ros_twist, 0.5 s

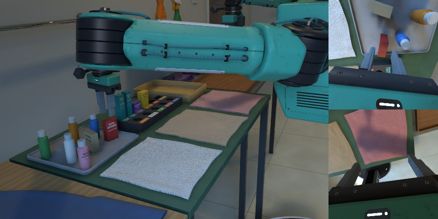R 431 -256 989, 0 0 -100, 0 -100 0, 110. L 620 297 855, 0 0 -100, 99 -14 0, 37. Base. Camera -68 942 1173, 55 -77 -33, -82 -57 -6

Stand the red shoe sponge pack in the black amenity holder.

right_twist: {linear: {x: 0.000, y: 0.000, z: 0.000}, angular: {x: 0.00, y: 0.00, z: 0.00}}
right_gripper: {position: 0.110}
left_twist: {linear: {x: 0.000, y: 0.000, z: -0.012}, angular: {x: 0.00, y: 0.00, z: 0.00}}
left_gripper: {position: 0.037}
cmd_vel: {linear: {x: 0.000, y: 0.000}, angular: {z: 0.000}}
